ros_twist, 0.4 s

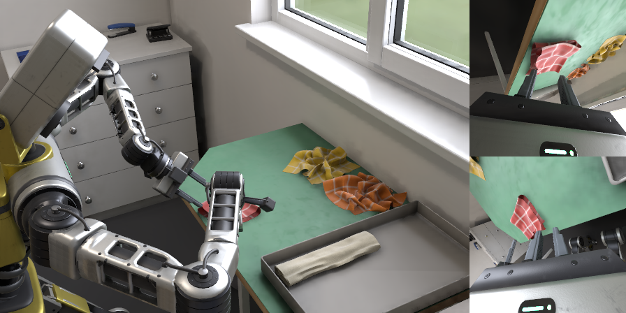R 440 -109 89, 25 51 -82, -31 -76 -57, 21. L 431 49 69, 66 -31 -68, 75 31 58, 43. Base. Camera 20 -1078 875, 35 79 -50, 90 -44 -5

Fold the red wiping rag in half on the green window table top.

right_twist: {linear: {x: 0.037, y: 0.043, z: -0.027}, angular: {x: -0.21, y: 0.42, z: -0.51}}
right_gripper: {position: 0.015}
left_twist: {linear: {x: 0.038, y: 0.013, z: -0.004}, angular: {x: -0.25, y: 0.40, z: -0.16}}
left_gripper: {position: 0.049}
cmd_vel: {linear: {x: 0.000, y: 0.000}, angular: {z: 0.000}}
